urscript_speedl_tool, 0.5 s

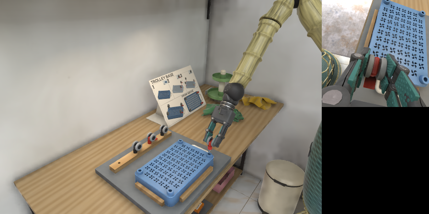R 207 547 772, -44 77 -46, -74 -1 68, 31. Camera 691, -1 44 90, 100 2 0

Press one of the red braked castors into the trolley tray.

speedl(in_tool([-0.017, 0.000, 0.019, 0.00, 0.00, 0.00]), a=5)
rq_move(206)
